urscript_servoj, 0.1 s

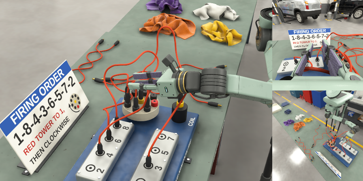R joints -111 86 60 66 52 67 52, 545 614 276, 95 -4 -31, -4 -100 0, 28. Torso joints 621. Base. Camera 137 1489 911, 35 -75 -57, -90 -43 0
servoj([-1.9327, 1.4925, 1.0424, 1.1439, 0.9136, 1.1702, 0.9008])
rq_move(195)
set_torso([0.621])
set_base([0.000, 0.000, 0.0000])

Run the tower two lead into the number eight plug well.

servoj([-1.9419, 1.6343, 1.0202, 1.0680, 0.8911, 1.2960, 0.8245])
set_base([0.000, 0.000, 0.0002])
